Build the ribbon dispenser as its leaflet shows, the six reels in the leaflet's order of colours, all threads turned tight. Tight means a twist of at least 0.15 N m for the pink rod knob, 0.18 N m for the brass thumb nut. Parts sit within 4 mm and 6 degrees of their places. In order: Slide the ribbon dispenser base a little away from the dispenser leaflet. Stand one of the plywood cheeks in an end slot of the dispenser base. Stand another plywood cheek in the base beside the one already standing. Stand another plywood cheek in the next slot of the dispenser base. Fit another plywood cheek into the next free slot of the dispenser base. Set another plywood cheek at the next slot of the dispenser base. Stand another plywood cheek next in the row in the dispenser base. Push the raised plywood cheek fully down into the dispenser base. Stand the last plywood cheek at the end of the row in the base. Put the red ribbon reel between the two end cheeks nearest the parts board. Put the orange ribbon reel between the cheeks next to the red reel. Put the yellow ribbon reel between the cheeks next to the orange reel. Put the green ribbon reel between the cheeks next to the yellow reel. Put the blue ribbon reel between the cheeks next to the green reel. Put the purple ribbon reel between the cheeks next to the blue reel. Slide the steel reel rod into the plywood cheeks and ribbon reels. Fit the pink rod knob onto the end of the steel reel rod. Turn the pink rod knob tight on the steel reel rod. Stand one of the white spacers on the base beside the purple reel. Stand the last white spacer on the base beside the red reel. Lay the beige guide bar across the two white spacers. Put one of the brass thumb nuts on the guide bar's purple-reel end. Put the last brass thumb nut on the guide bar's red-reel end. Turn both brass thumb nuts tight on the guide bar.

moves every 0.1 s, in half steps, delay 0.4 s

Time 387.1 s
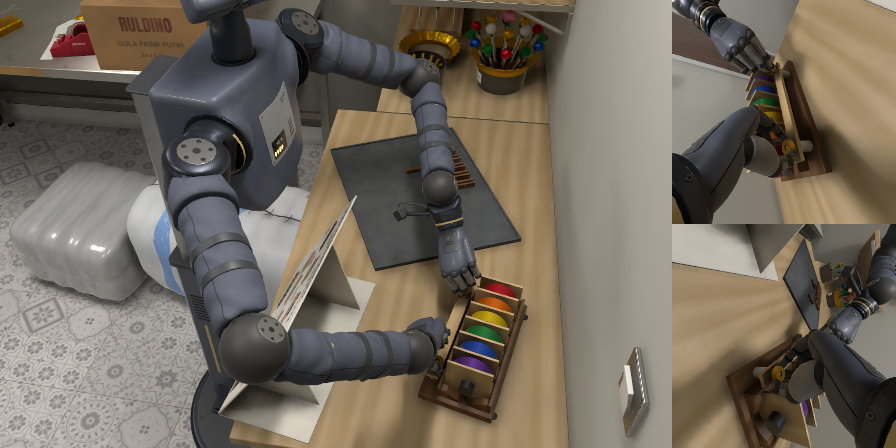C544 R543771436544590503493500600011t514527624i515562625m506544573r490540565l479539559e471680379 L564771481543590490525499597008t515469624i515435625m506456572r490460564l479461558e546707585

R498498503500520500500m500500497r500500497l500500498 L501498503500514500500m500500497r500499497l500500498
hold
R494500501499502502500m500500497r500501497l500501498 Lm500500497r500499497l500499498
Rt506524492m500500497l500501498
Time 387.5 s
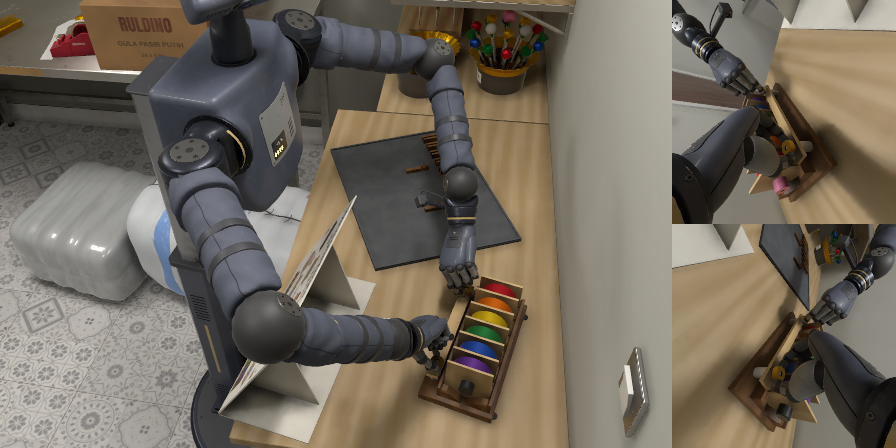C544 R543771436543589488527500596010t513528624i518561625m506544569r490540562l479540556e477670381 L564771481537590477553500585008t515469624i515435625m507456568r490460561l479460555e553693583

hold
Rm500501498r499501498l500501498 Lm500499498r500499499l500499499
R496500502500498500500
Rt503512497i500490496r500501500l500500499 Lt501490497i501512497m500499500
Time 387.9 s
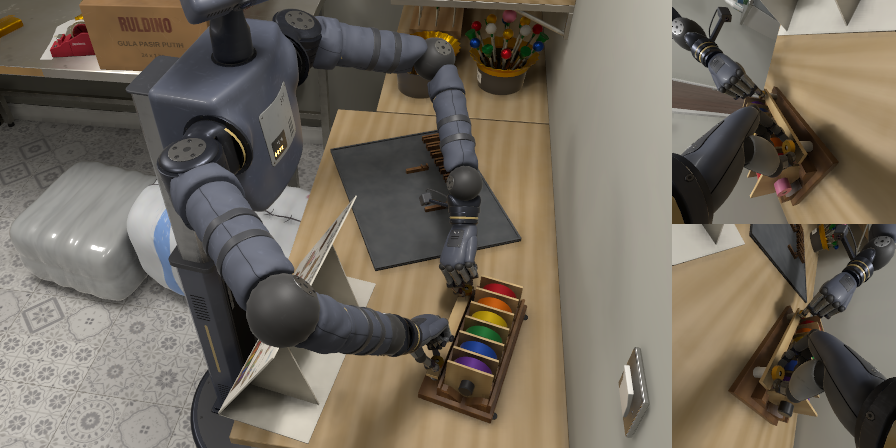C544 R543770436542589485533500594009t512528624i518561625m506544566r490541558l479540553e482665383 L564771481536590475557500582008t515469624i516435625m507456565r490459558l478460553e553692583

R499500502t499500500i500499500m500499501r501499501l500499501 L498500503t500499500i500500501m500501501r500501500l500501501
R501500503500492500500t500498500i500501500 L498500503500494500500t500501500i500498500m500501501
R501500503500480500500t500497500i501502500 L499500502500488500500t500503500i500498500
R498500499499466502500t501498500i501504500e442560475 L498502499500478500500t501504500i501497499
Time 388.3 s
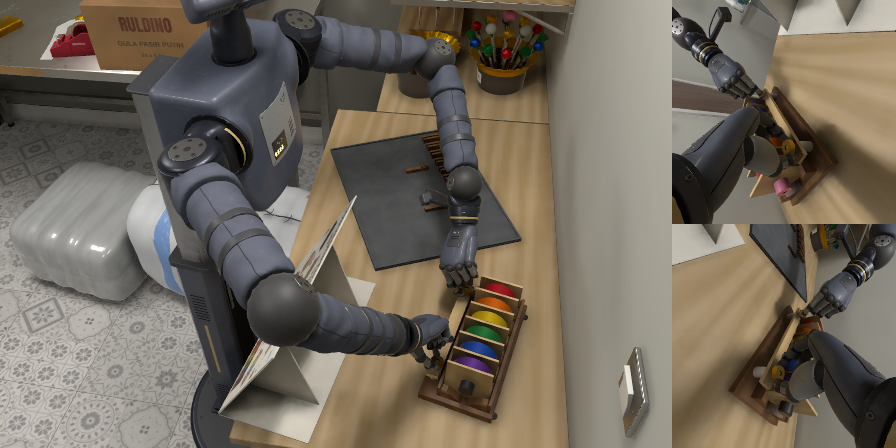C544 R543771436542589485533500594010t513528624i518561625m506545563r490542556l478541551e482665383 L564771481536590475557500582008t515469624i515435625m507455563r490458557l478459551e553692583

R499500494499456502500t501498499i500506500m500500503r500500502l501500502e443568480 L495502497500468500500t500504500
R501500491500450500500t501499499i498506500m500500506l501498503 L496500495500456500500i500498500
R501500496501448498500t501500500m500500506r499500504l501499505 L499500494500444500500t500503500i500499500m500500504r500500503l501501502
R499500497500448500500t502506500i497499500m500500507r499500507l500499506e507526507 L502498497500434500500t500496500i499504500m500500510r500500509l501501507
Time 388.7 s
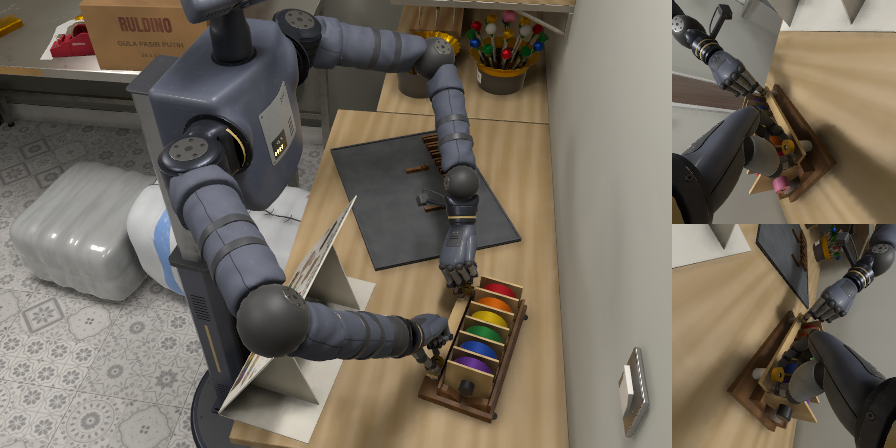C544 R543771437543590490523500597015t513523625i518563625m506544564r491541557l478540552e479668382 L564771482538590478552500586012t515471624i515431626m507456564r490459557l478460552e553692583

R501500498500452500500t501505500i498492500 L503496495498430499500i500506500l501501507
R502498497500460500500t501506500r500500504 L502498494498436499500
R501500498500478500500t499500500i500496500 L502500497499460497500t500497500i500500499
R501500503500496500500t500504499i501498499 L502500501501490498500t500502500i500504499
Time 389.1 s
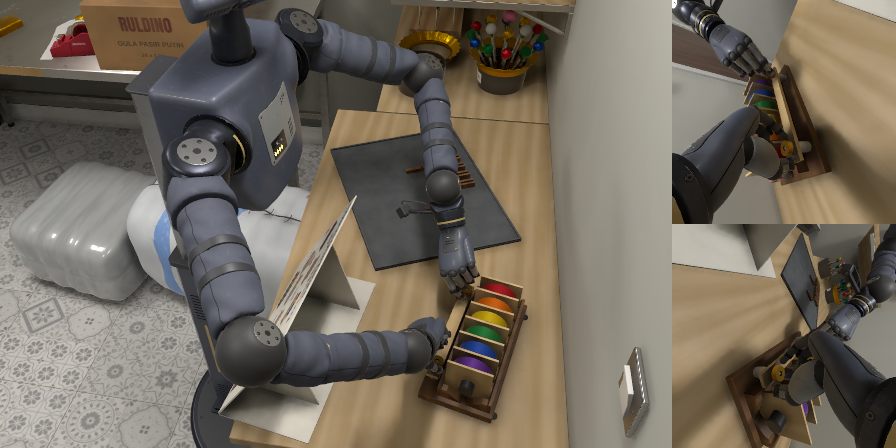C544 R543771436544589506487500599019t514522624i517569625m506544570r490540561l479539556e470681379 L563771482542590492519499598016t515474624i516430626m507456566r490460558l478460553e547703585

R499500504500516500500t500512497i502489497m500500498r500500498l501501498 L499500504501524498500t501493498i501511497m500500499r500500499l500500499
R499500504500530500500t501521494i503482494m500500497r500500497e487488491 L498500506500552500500t501485495i502520494m500500497r500500497l500500497e532446527
R498500506500542500500t502523493i503480493m500500497l501500497 L497500508500566500500t502479493i504525492l501500497
R501498506500550500500t503524492i503480492m500500497r500500497l501500497 L499500509499570502500m500500497r500500497
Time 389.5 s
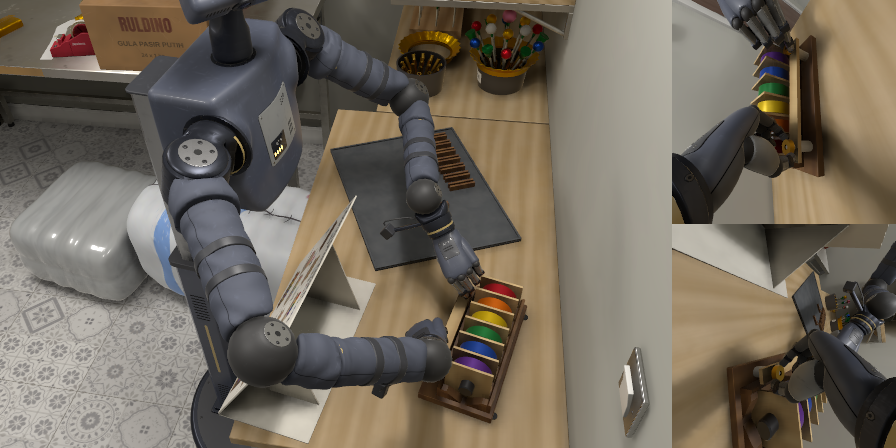C544 R543771436542589516465500594013t515525625i515564625m506544574r490540566l478539560e473684381 L564771481543590507483500598011t515470624i515432626m507456574r490459566l479461560e540717581

R501498506500552500500m500500497r500500497 L500500507499564502500m500500497r500500497l501499497
R501500506500550500500t502519495i502485495m500500497l500500498 L500500507499550502500m500500497
R502500508500546500500t501511498i501493498m500500497r500500497l500500498 L500500507500538500500i503522492m500500497r500500497e527440482
R502498508501540498500m500500497l500500498e567426526 L501500506500530500500m500500497r500500497l500500498e511474491
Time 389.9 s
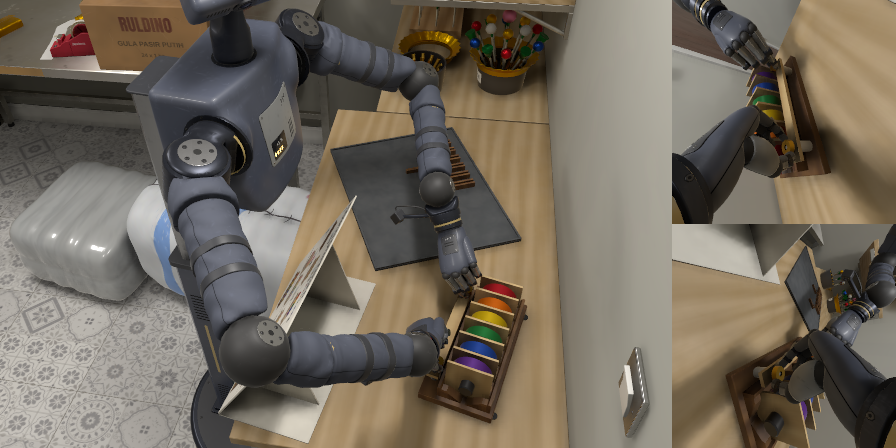C544 R543771436544590505488500599011t515527624i516561625m506544571r490540563l479539557e471681380 L564771481543590492519499598008t515468623i515435625m507456571r490459563l479461557e545708585

R501498503500528500500t501507499i500496499m500500499r500500499l500500499 L501498506499520502500t502489497i502512497m500500499r500500499l500500499
R500500500499514502500t501502499i500499500m500500501r500500501l500500501 Lt500499500i501501500m500500501r500500501l500500501
R499500502500498500500t501500500i500501500m500500502 L501500503502498501500t500501500i501499500m500500502
R497500501500482500500t501498500i500502500 L499500502503488499500t500503500i501499500
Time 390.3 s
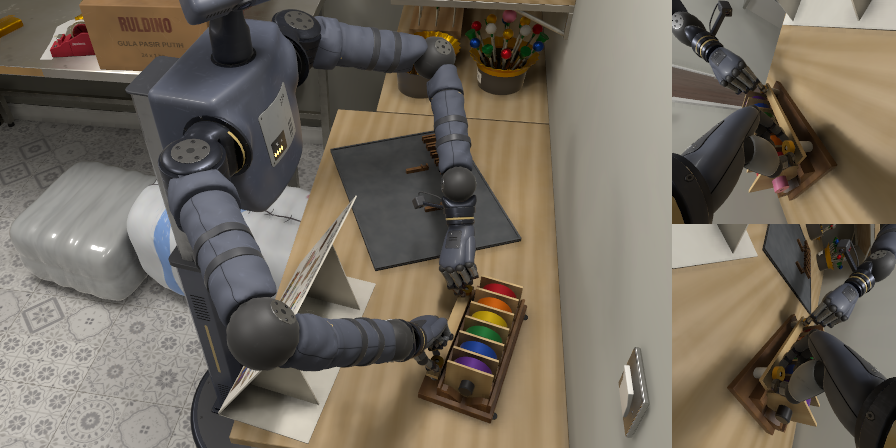C544 R543771436543590490523500597012t515526624i516561625m506544567r490540560l479539554e475672380 L564771481538590478551500586008t514469624i515435625m507456567r490459560l479460554e553692583

R498500499500468500500t501498500i500504500r500500501 L497500498501480498500t500504500i500498500
R499500494498458499500i500504500e444564479 L495500497500470500500t500504500i500498500e481538516
R498500492498454499500t500499499 L497500498499460502500t500503500i500498499
R501498496500450500500t500500499i500503500m500500502r500500502l500500502 L499500497500446500500t501503500m500500503r500500502l500500502
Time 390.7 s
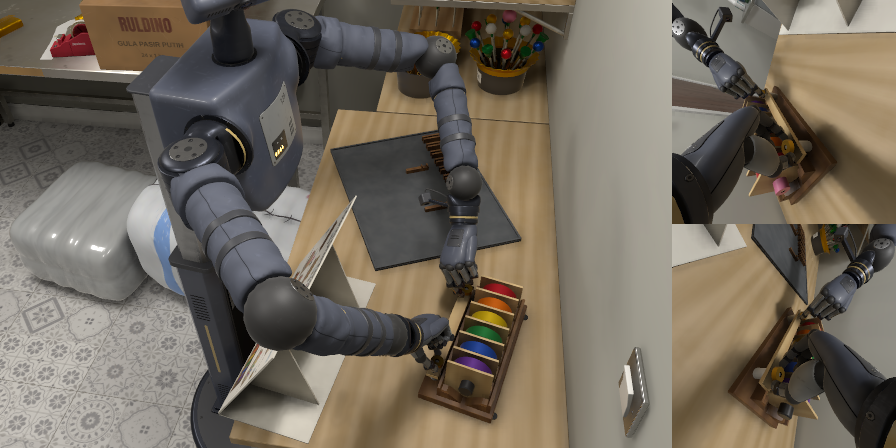C544 R543771437543590487529500596014t515524625i516562625m507544568r490540560l479540555e481666383 L564771482536590476555500584010t514470624i516432626m507456568r491460560l479460555e553691582

R501500496500448500500t499504500i499499500m500500506r500500505l500500505 L501500496501434498500t501499501i499504500m499500506r500500506l500501505
R502500497500452500500t499509500i499497500 L502498494499430497500t501496500i499505500
R501500498500458500500t500510500e524510511 L503496492498434499500t500496500
R501500498499474502500t500499500i500496500 L503498495498456499500t500495500i500499500m500500501
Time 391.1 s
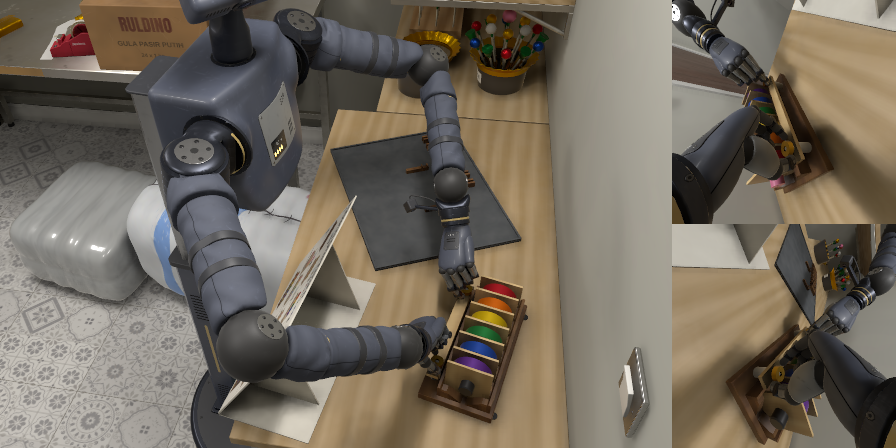C544 R543771436545589500499501600018t515522624i516566625m507544568r491540561l479540555e471678379 L563771482541590486533500594016t514474624i516430625m507456568r491459560l479460555e550698585

R501500503t500502500i500499500 L503500499499484497500
R501500506500512500500t500509498i501492498m500500499r500500499l500500499 L501500506501518498500t500499500i500502499
R499500504500528500500t502519495i503484495m500500497r500500497l500500497 L498500506500546500500t500496498i501509498m500500499r500500499l500500499
R497500505500540500500t502524492i504480492l501500497 L498500506500564500500t501490496i502516496m500500497r500500497l501500497
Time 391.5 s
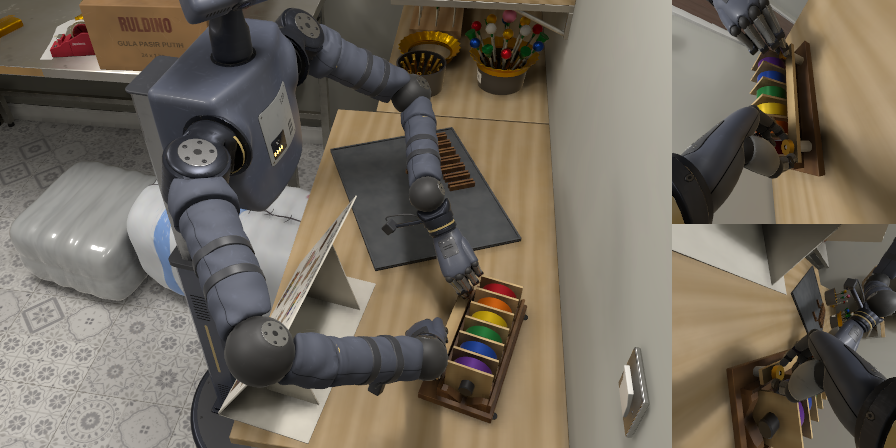C544 R543770435543589515466501594012t515527625i515565625m507544574r491540566l478539560e473683381 L563771481542590506486500599012t515471624i515432626m506456574r491460566l479461560e541715582

R498500506500548500500m500500497r500500497e485476490 L498500506500572500500t502483494i503521494
R498500506502552501500t503524492i503481493m500500497r500500497l501501498 L500500507499566502500t502479493i503522493m500500497r499500497
R498500506500554500500m500500497l500500498 L503498507499554502500m500500497r499500497l501500497
R499500509501550498500t505525492m500500497r499500497l500500498 L504498505499542502500t501481494i503518494m500500497e530438482
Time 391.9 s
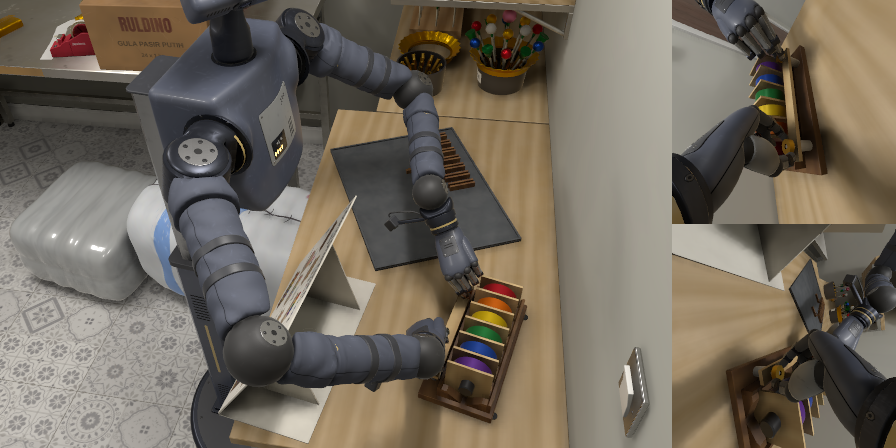C544 R543771436544590509478501597010t515528625i516562625m507544572r491540564l478540558e472683380 L563771481544590499504500600010t515469624i515433625m506456574r491459566l479461559e542713584

R499498509503542499500m500500497r499500497l500500498 L505498503500530500500t501484495i503517495m500500497r500500497
R497498505502530501500e554446525 L503498502500520500500i503517494m500500497r500499497l500500498
R498500503499516502500t508525491i501483493m500500497r500501498l500501498 Lt500486495i501515495m500500497l500500498
R496500502 Lt500484494i502518494m500500497r500499497l500499498
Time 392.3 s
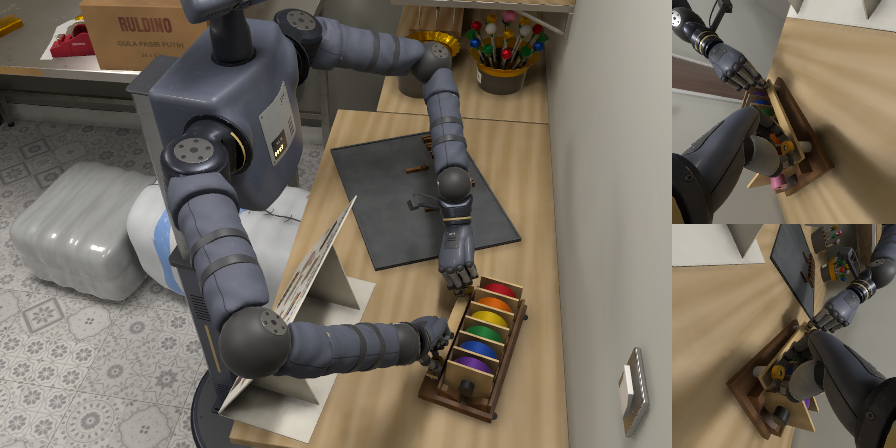C544 R543771436544589493515501599009t513528624i518561625m507544569r491540561l479540555e472676379 L563771482539590480546499589007t516468624i515435625m506456569r490460562l479461556e551696584

Lt501482493i503520493m500500497
R496500502500500500500m500501498r500501499l500501498 Lt501481493i504521492m500499498r500499498l500499499
Lm500499498l500499499
Lt500481493r500499499
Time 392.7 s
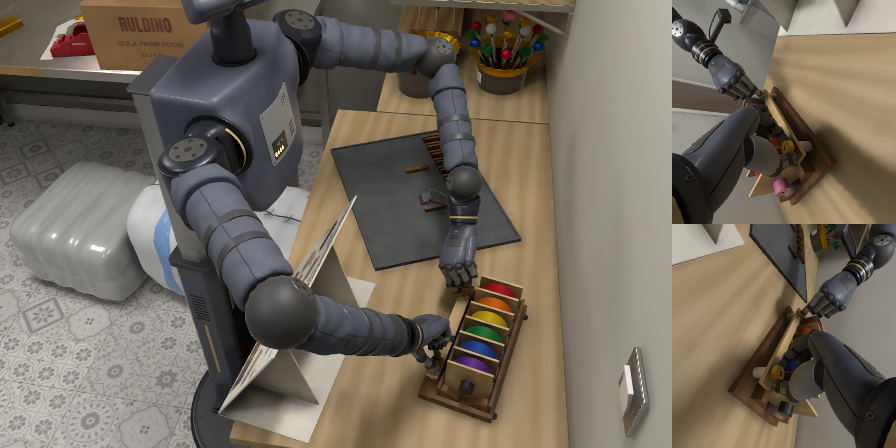C544 R543771436542590486533500594010t514527625i517560625m507544565r490540558l478541553e481666383 L564771482536590475557500582007t516468624i515435625m506456566r490459559l479461553e553692583

Rt503515496i501488496 Lt500488496i501513496
R496500502500498500500t500503500i500498500m500500501l500500501 L500500500t500498500i500502500m500500501r500501500
R496500502500492500500t500499500i500501500 L500500500500496500500t500501500i500499500l500501501
R496500502500482500500t501498500i501503500 L501500498500490500500t500502500i500498500
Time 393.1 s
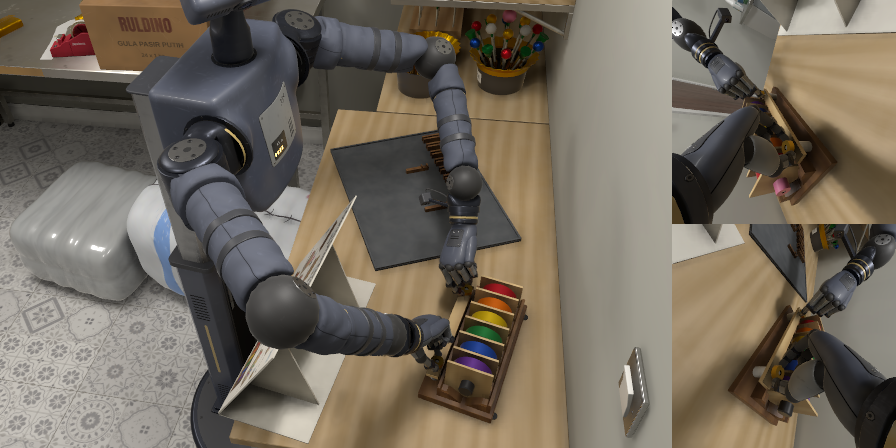C544 R543771436542589485533500594010t515528624i516561625m507545563r490541557l478542551e482665383 L564771482536590476557500582007t517468623i517436625m506455563r490458557l478459552e553692583

R497500501500470500500t501498500i501504500 L499500497500480500500t500503500i500497500
R499502494499460502500t501497499i500505500m500499501r500499502l500499501e448562481 L497500498500470500500
R500500490499452502500i499504500m500499505r500499504l501498503 L495500497500460500500t500502500i500498500
R501498496500448500500t500499499i499503500m500500506l501498505 L498502496500448500500t500503500i499500500m500501503r500500502l501500502
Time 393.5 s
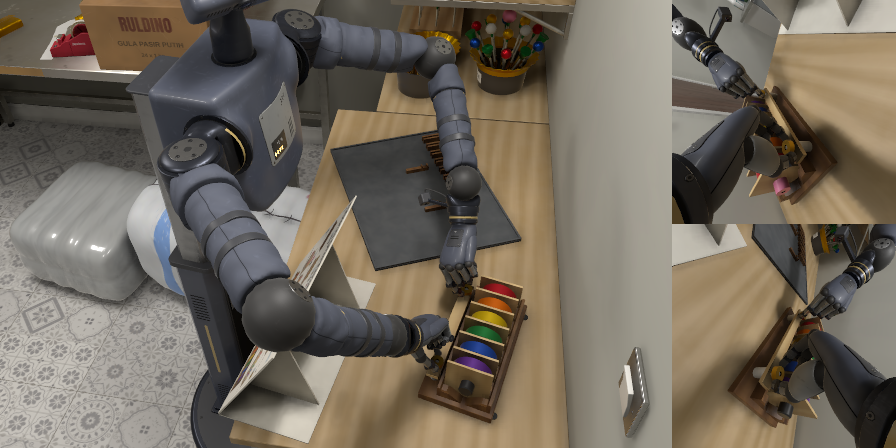C544 R543771436543589487529500596013t514526625i516563625m507545564r490541557l478542552e481666383 L564771482537590476555500584010t517469624i517433626m506455563r490459557l478460552e553692582

R499500497500450500500t500502500i499501500m499500509r500500507l501498507 L501500496498436499500t498500501i498501500m500501511r500501506l501501506
R501500498500454500500t500510500i499497500e519518511 L502498494498432499500t499497501i499504500r500501509l501501507
R502500497500458500500 L502498494499432497500i500505500
R501500498500472500500t500499500 L501498496501452498500t500495500i500506500
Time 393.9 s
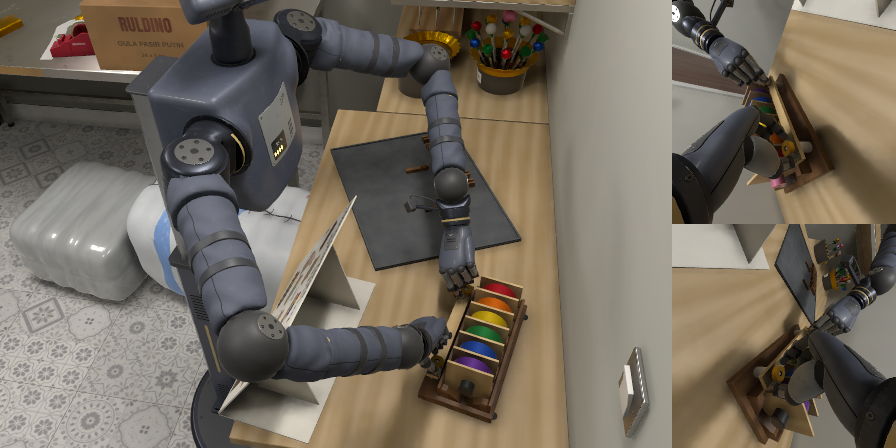C544 R543771436544590500499500600018t515522624i516568625m507544567r490540560l478540554e471678379 L563771481541590486533499594014t517472624i516431626m506455564r490459557l478460552e551697584

R499500502i500496500 Lt500496499i500504499
R499500504500510500500 L501500503500516500500t501487496i501512496m500500497r500499498l500499498
R499500504500526500500i500496500 L500500507498546499500t502479492i503519493r500500497
R498500503500540500500t500505499 L500500507500564500500t502477491i503521492m500500497l501500497
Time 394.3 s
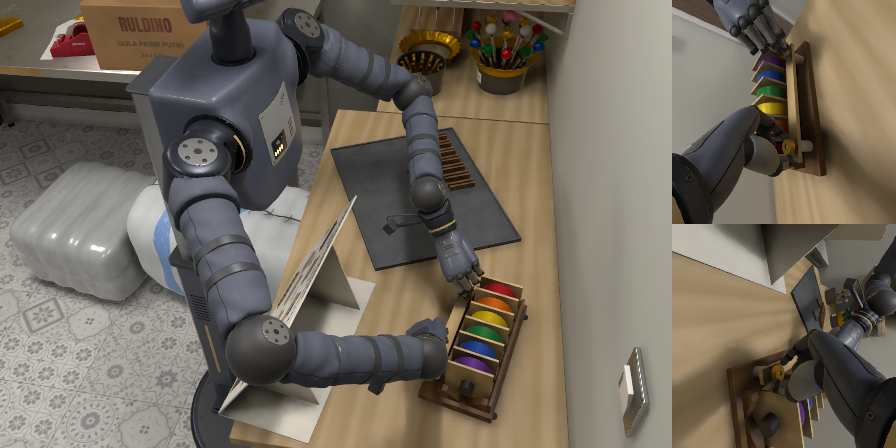C544 R543771435542590514467500594013t516527625i515566625m506544574r490540566l479539560e473683381 L564771481543590506486500599011t515471625i515433626m507456574r490460566l479461559e542714582

R499498504500548500500t500501500i500500501e485476490 L498500506500570500500i504523492m500500497r500500497l501500497
R499498504500552500500t500502500i500498500 L499500504499566502500t501480493m500500497r500500497
R499500504500550500500t501510498i502489496m500500498r500500499l500501498 L499500504499552502500t500485496i503518495m500500497r500500497l500500498
R498500506501548498500t502519495i503480492m500500497r500500497l501500497 L501498506500540500500t500491498i502510498m500500497r500500497l500500498
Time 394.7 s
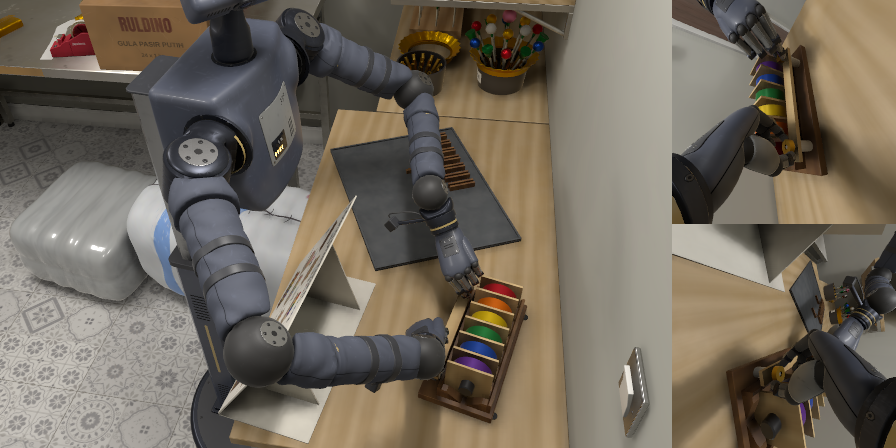C544 R543771436543590510477500597015t515524624i515563625m506544574r490540566l479539560e472683380 L564771481544590499504500600007t516468624i515434625m507456572r490460564l479460558e542713583

R500498507501542498500t503522494i504478491l501500497 L501498503500530500500i502510497m500500497l500500498e516464487
R501496503501534498500t502515496i502486495l501500499e556440524 L501500503502522501500t500493498i501508498m500500498
R501498498500518500500t501504499i500497499m500500501r500500501l500500501 Lt500498499i500503499m500500501r500500501l500500501
R498498499499502502500t500499500i499503501m500500502r500500502 L499500502500502500500t500501500i500499500m500500502
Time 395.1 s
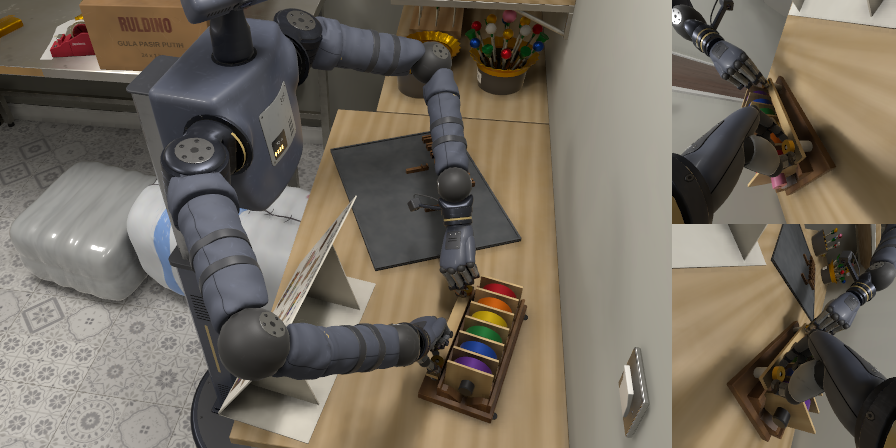C544 R543771436544590494513500599012t515526624i516561625m506544573r490540565l479539559e471677379 L564771482539590480545500589008t516468624i515435625m507456568r490460560l479461555e551695584

R497498498500486500500t501498500i500504500 L497500501500492500500t499503500i500499500
R499498497500474500500t501496500i500504500 L497500498500484500500t499504500i500498500
R499502494500462500500t500497500l500500501 L497500498500472500500t500505500i500497500m500500501r500500501
R499500494498454499500t500498500i500503500e451564486 L495498497500464500500t500505500m500500502r500500502l500500502
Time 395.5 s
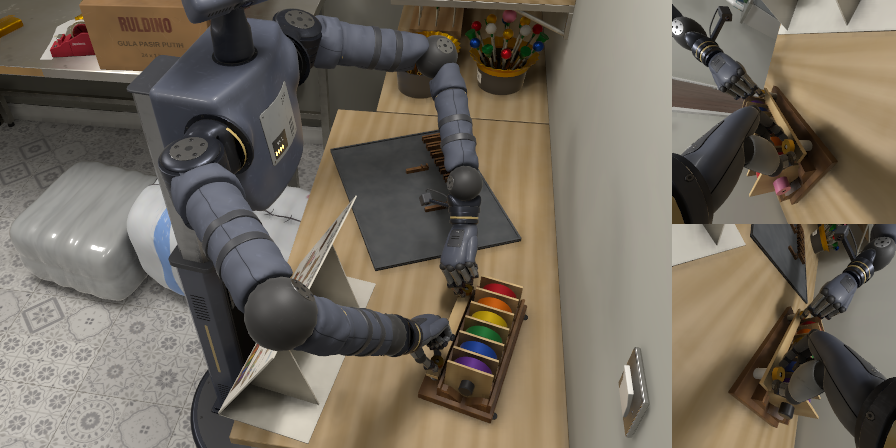C544 R543771437542590486532500595012t514525624i516561625m506544572r490540564l479539558e481666383 L564771482536590476556500583009t516469624i515433626m507456567r491460559l479460554e554690582

R497500491498450499500t500501500i500504500r500500501 L496498495500452500500i500499500m500501504l500501504e456588521
R499498497500448500500t500502500i499504500 L499498494500438500500r500500502
R499500497499450502500t500509500i499497500m500499501 L504500498500430500500t500495500i500506500m499500504r499500504l500500503
R501500498500454500500t500505500i499497500 L505498493498430499500t500495500
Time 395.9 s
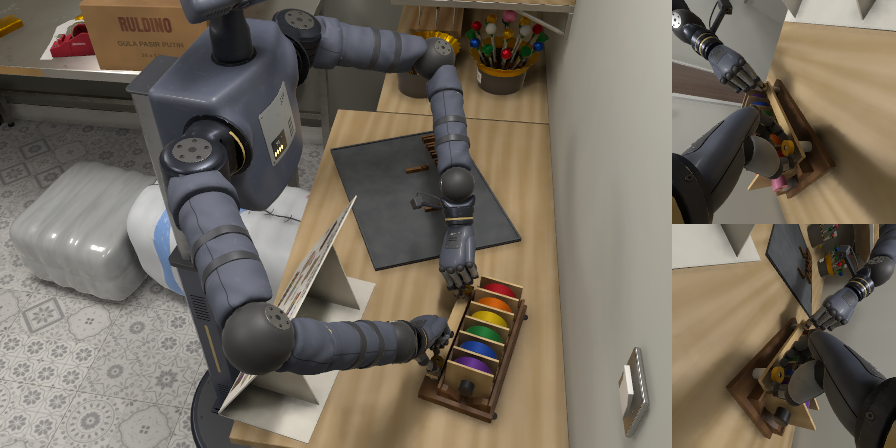C544 R543771436544590495511500599018t515522624i516565625m506544573r490540565l479539559e473674379 L564771482539590482543500590015t515474624i515430626m507456569r491460561l479460555e553692583

R502500497500468500500t500505500i500496500 L502498494499446497500i501507500
Rt500498500i500496500e514498505 Lt500496500i500501499
R499500504500506500500t500498500 L499500502501508498500t500497500
R500500507500524500500t500505499i500497499 L500500507500540500500t500501500i500504499
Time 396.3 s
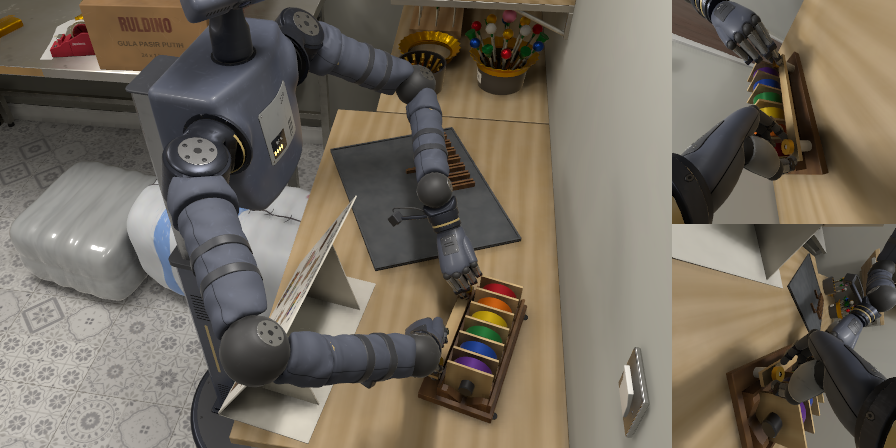C544 R543770436543589511474501597015t515526624i515567625m506544574r490540566l479539559e471682380 L564771481543590500500500600015t515474624i515431626m506457573r490460564l478461559e543710584

R499500504500538500500t501515497i502490497m500500497r500500498l500501498 L500500507500560500500t500494498i501513497m500500499r500499499l501500499
R499500504500546500500t502523493i503483493r500500497l501500497 L498500506500568500500t501485495i503521494m500500497r500500497l501500497e546416517
R497498505502550501500t503524493i503482493m500500497 L498502506499568502500t502479493i504526491
R498498506502552501500i503480493m500500497r500500497l501501498e511458498 L500500507499558502500m500500497r500500497
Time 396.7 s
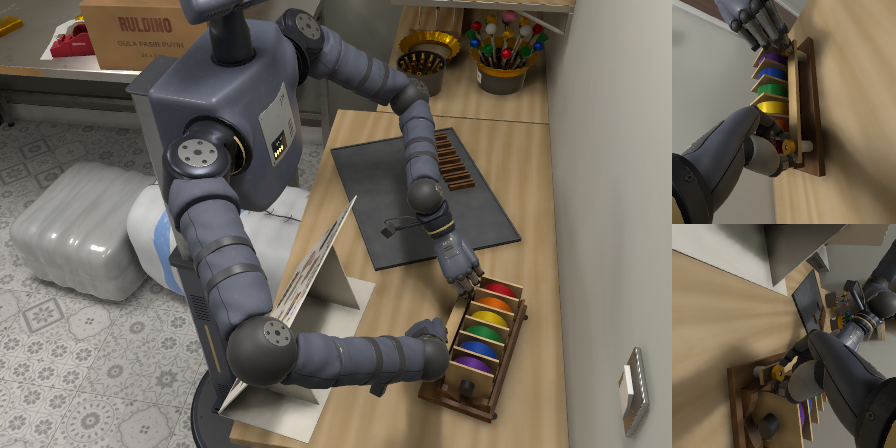C544 R543771436543589514469501595013t515525624i515563625m506543574r490540566l479539559e473683381 L564771481544590505490499599010t515470624i515433625m506456574r490460566l478461559e540717581

R499500509500552500500t504523493i503481493m500500497r500500497l500500498 L502498508499544502500t503479493i504523492m500500497r500500497l501499498e532434485
R499498509501544498500m500500497l500500498 L503498507500532500500m500500497l501499498e514470490
R498498506501534498500m500500497r500500497l500500498e555440523 L501500506500524500500m500500497r500500497l501499498e504492498
R498498503500520500500 L499500504500514500500m500500497r500499497l500500498
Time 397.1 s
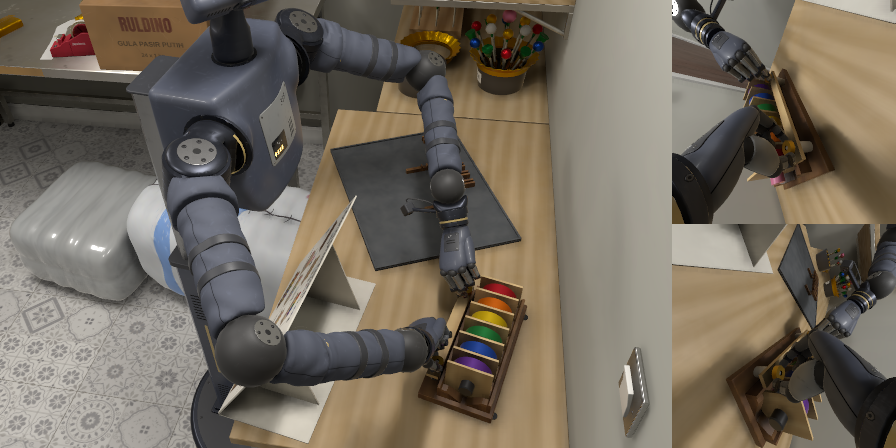C544 R543771436544590499502500600009t514528624i516561624m506543571r490540563l479539556e470680379 L564771481541590484537500593008t515469624i515436625m506456571r490460563l479461557e549701585

R497498501m500500497r500501497l500501498
Li504524491m500500497r500499497l500500498
Rt505523492m500500497l500501498 L499500502
Rt504518495i503485495 Lt501485495i503518494
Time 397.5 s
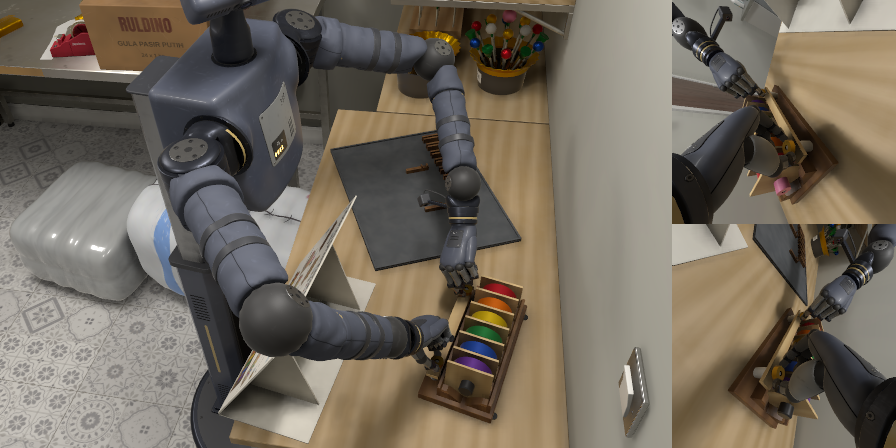C544 R543771436543589487531499595009t514528624i516561625m506544568r491540559l479540554e479667382 L564771481537590475556500583008t515469624i515436626m506456568r490460560l479460554e553693583

Rt501506499i501495499m500500501l500500501 Lt500495499i501506499m500500501r500500501l500500501
R498500503499496502500t500499500i500501500r500500501 L498500503502498501500t500501500i500499500
R498500503499486502500t499498500i499502500 L498500503502490501500t500502500i500498500
R497500501500474500500t500497500i500503500 L497500501500484500500t500503500i500497500m500500501
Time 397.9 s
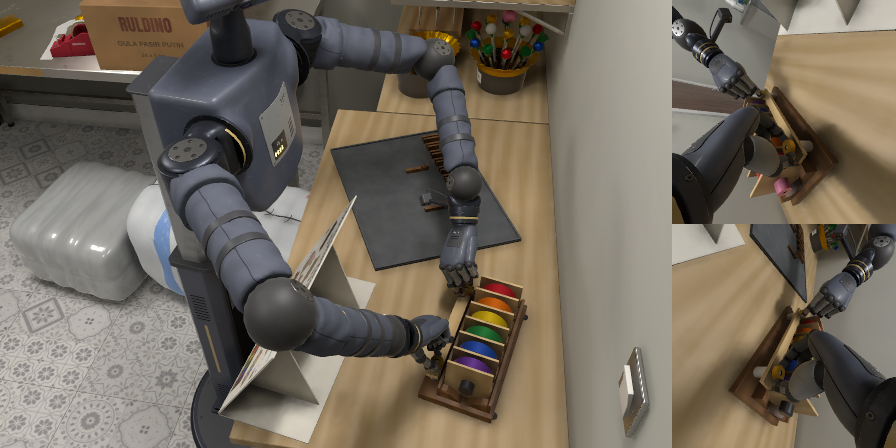C544 R543771436543589486533499595009t514529624i515562625m506544564r491541557l479541552e481666383 L564771481537590475557500582008t515469624i515435626m506456565r490459557l479460552e553693583

R497500498498462499500t501497500i500504500e441562477 L497500498500474500500t500504500i500497500
R497500493498454499500i500505500m500499503r500500502l501499502 L495500497500462500500t500505500i500497499m500500502r500500503l501501502
R500498493500448500500m500498504l500499504e473552496 L496500495500448500500i500498499m500500502r500500504l501502503
R502500494500446500500t501500499i500503500m500498504r500499506 L501500496500438500500t500503500i500500499m500500502l501502503
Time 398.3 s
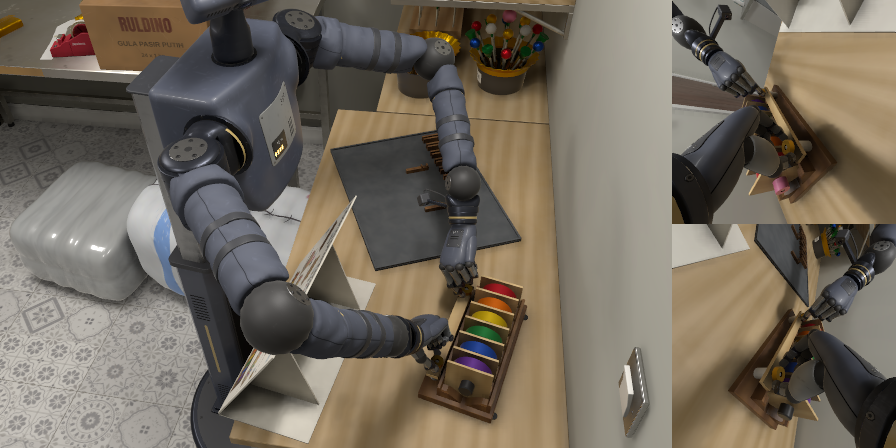C544 R543771437543590489526500597014t513525625i515563625m506543566r491541558l478541553e480667382 L564771482537590477553500585011t515470624i515432626m506456566r490459558l478460553e553692583

R504498498500450500500t501508499i500496500m500501506r499499506l500499505 L503498495498432499500t500496500i500505500m500500507r500500506l500500505
R501500498500456500500t501507500i500496500 L503498495498430499500i501510500
R499500497500470500500t501500500 L501498496499446497500i500504500
Rt500498500i500496500 Lt500497501i500499500
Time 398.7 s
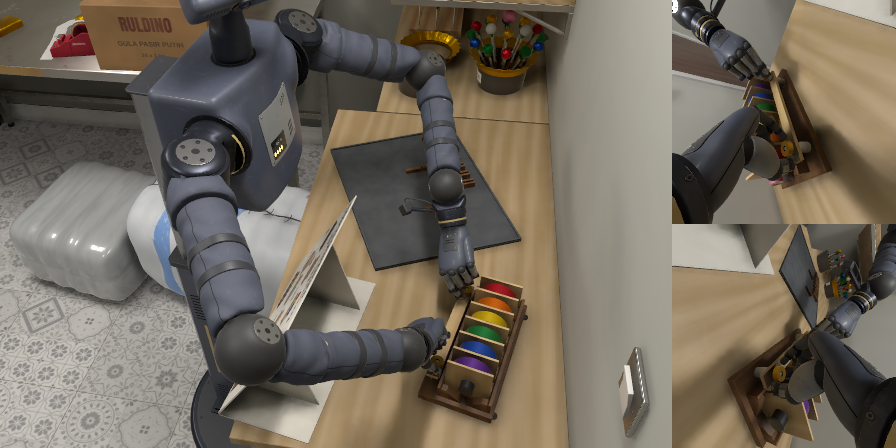C544 R542771436545589503492501600018t514523625i515568625m506542569r491541560l479540556e470680379 L563771482542590490525499597017t515475624i515429625m506456568r490459561l479461556e549701585

R499500504499506502500i500496500e504492501 L501500503501508498500t500497500
R500500507499522502500t500501500i499500500e493488495 L501500506500540500500t500497500
R499500504500536500500t500509499i500495499m500500499l500500499 L500500507500560500500t500495498i501509498r500500499l500500499
R498500503500546500500t501518496i502488496m500500497r500501498l501501498 L498500506500568500500t501488496i502518496m500500497r500500497l500500497
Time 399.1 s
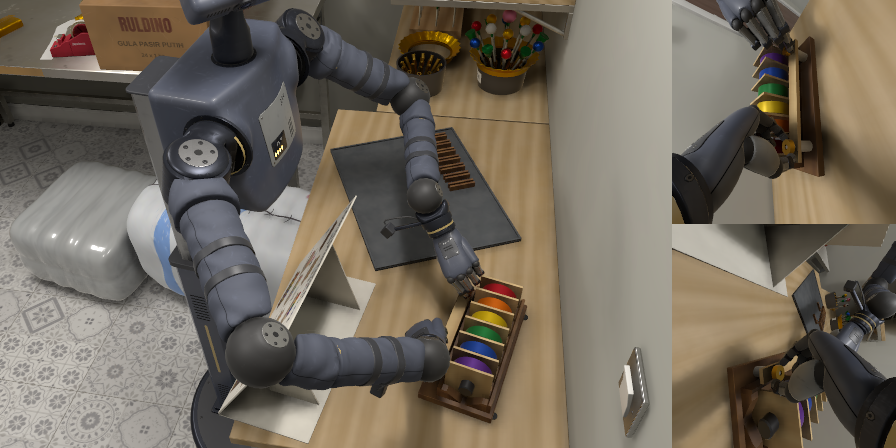C544 R543771435543589515465500594014t515526625i516565625m506543574r490540566l479539560e473684381 L563771481543590507483500599011t515471624i515433626m506456574r490459566l479461560e540717582

R498500503501552498500t502525492i503480492r500500497l501500497e491474492 L499500504499568502500t502481493i504526492l501500497
R498500506501552498500m500500497l501501497 L502498504499556502500t502480493m500500497r500500497
R500500507500550500500t504524492i504480492m500500497r500500497 L504498505499544502500t502479492m500500497r500500497l501499498
R502498508502542501500t504523493m500500497r500500497l501500498 L504498505499534502500t501481494i502518494m500500497l501500498e520456485
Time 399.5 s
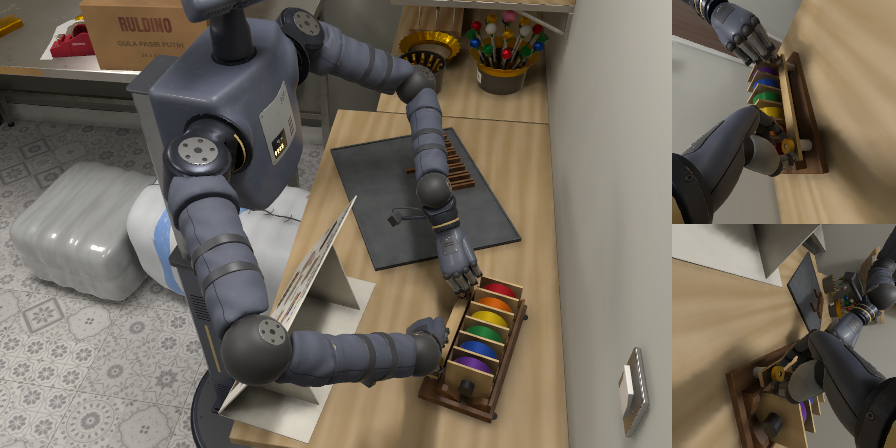C544 R543771436544590507483501599013t514525625i515562625m506543574r490540566l478539559e471682380 L563771482544590495513499599009t515468624i515432625m506456574r490459566l479461559e543710585

R501496506503534499500t503519495i503484495l500500498e556440524 L503498502500524500500t501488497i501511497l500500498e505486496
R499498502500522500500t501508498i500494498m500500501r500500501l500500499e533464515 L502498501500514500500t500496499i501505499m500500501r500500501l500501500
R499500502497506501500t500500499i499502500m500500502l500500501 L502498501500504500500t500501500i501500500m500500502l500500502
R500500500498488499500t500498500i499502500r500500502 L500500500500492500500t499502500i500499500
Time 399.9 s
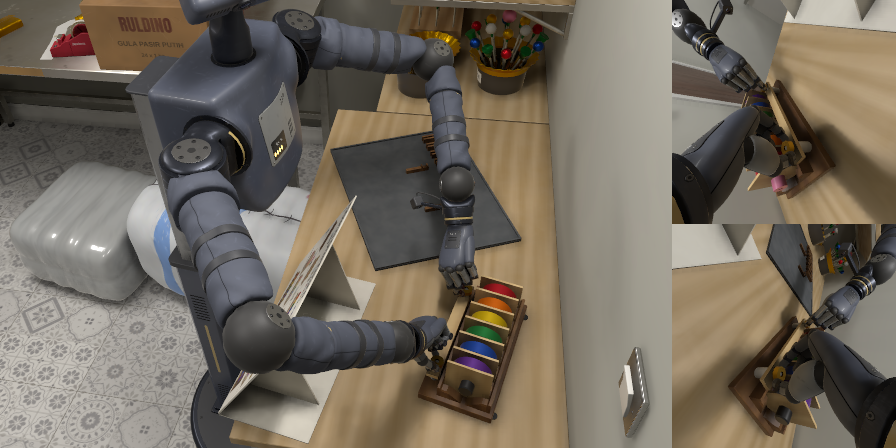C544 R543771436544589491520500598010t514528624i516561624m507544570r490540562l479540556e474674380 L564771482538590479550500587007t516468624i516436625m506456570r490459562l479460556e553693583

R498500499500474500500t500497500i499503500 L498500499500484500500t499504500i500499499l500500501
R498500496500464500500t500498500i499504500 L497500498500474500500t499504500i500498499
R499500494500456500500 L495500497500466500500
R500500493500450500500e470552494 L496500495500454500500e460582519
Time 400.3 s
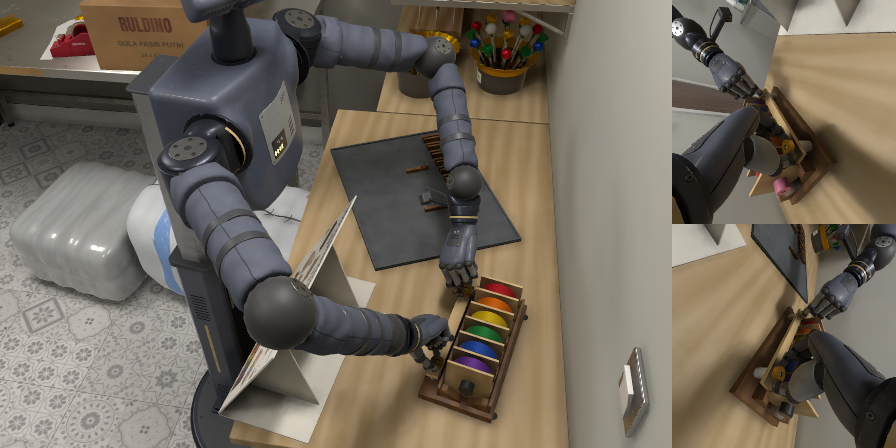C544 R543771437542589486531500595012t514525624i517562625m507543570r490540562l479540555e481666383 L564771482536590476556500583009t517469624i516433626m506456570r490460562l479461556e553691582

R501498496500448500500t500501500i499502500m500500501r500500501l500500501 L499500494500440500500t499503500m500500502r500500502l500500501
R501498498500450500500t501506500i500498501m500500504r500500504l500500504 L502500497500432500500t499496500i499505500m500500504r500500503l500500503
R499500497499454502500i500498501 L503498495498430499500t499496500i499508500
R499502497499466502500i500497500 L502498494499442497500i499503500
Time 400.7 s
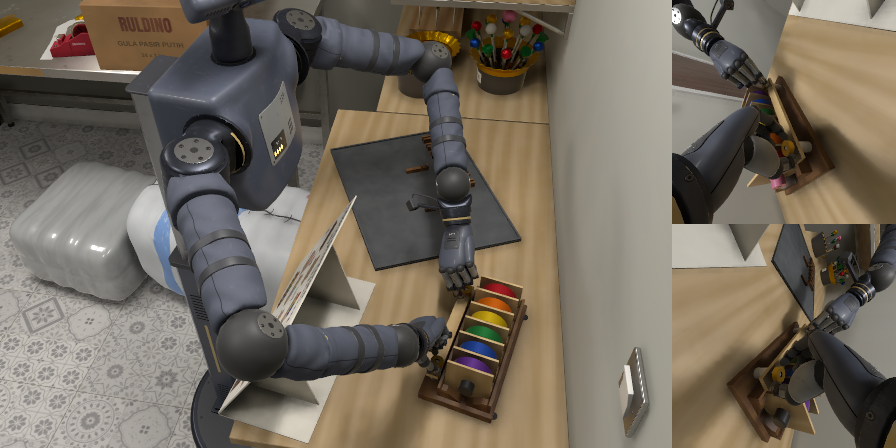C544 R542771436545589498504500600017t514523624i516566625m507544571r490540563l479539556e471677379 L563771481540590484538500593014t516473624i516431625m506456571r490459563l479461557e551695584

R501500498500482500500t501502500 L501498498499468497500t500497500i500497500
R501500503500502500500t501508498i501493498m500500499r500501498l500500499 L501500503501500498500t501495499i501506498m500500499
R501500506500520500500t501515496i502486496m500500497r500500497l501500497 L501500506500534500500t501487496i502516496m500500497r500500497l500500497
R498500506500534500500t500512497i501489497e482488490 L498500506500558500500t501484495i502519495l501500497
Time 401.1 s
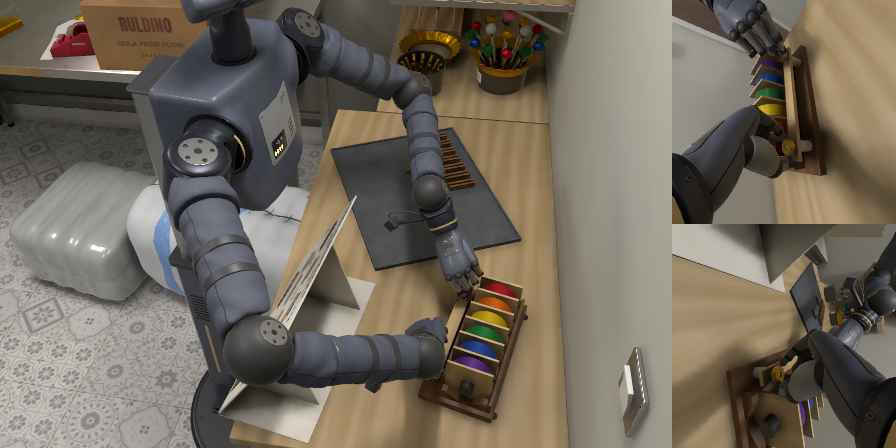C544 R542771436542590513469501595013t515526624i516565626m507543574r490540566l478539560e472683380 L563771481543590504491500600011t515470624i515433626m507456574r490459565l479461559e541714583

R498500506500544500500t501514496i502489496m500500497r500500497l501501497 L498500506500568500500i503518495m500500497
R499500504500552500500t502517495i502488496m500500497r500500497 L498500506500568500500t501483494i504520493m500500497r500500497l501499498
R500500507500554500500t503518494i502486495m500500497r500500497l500500498e505462496 L498500506499560502500t501485495i503518494m500500497l501500498
R500500507500554500500t503519494m500500497r500500497l500500498 L501500506501548503500t501487496i502515496m500500497r499500497l500500498
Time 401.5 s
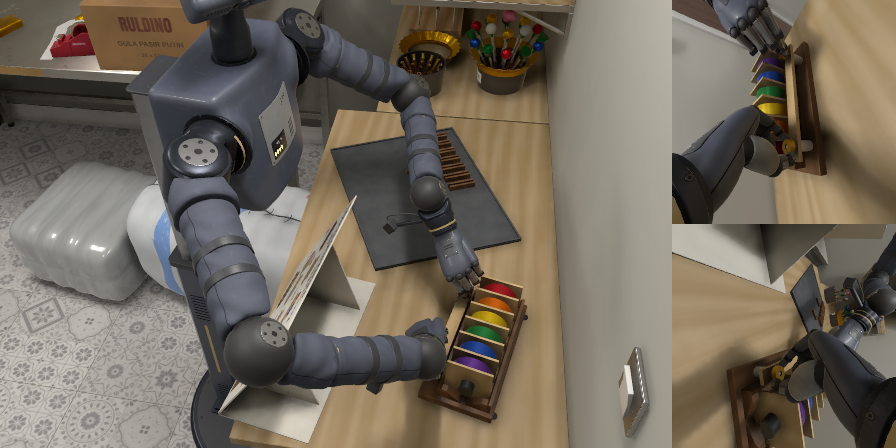C544 R543771436543589511474500597010t515527624i516562625m507544572r490540564l479539558e472683380 L564771481544590501498500600008t516468624i515434625m507456573r490459564l478461558e540715583

R500498507503546499500t503520494i502484495m500500497l500500498 L501498506500536500500t501488496i501513496m500500497r499500497l500500498e521458488
R499498504503536499500t504522493i503483494m500500497r500501497l500501498e557440522 L499498504500526500500t501489497i502512497m500500497l500500498
R499498502500522500500m500500497l500501498 L498500503499514502500t500493498i501509498m500500497r500499497l500499498
Rm500500497r500501498l500501498 Lt500492498i502511497m500500497l500499498
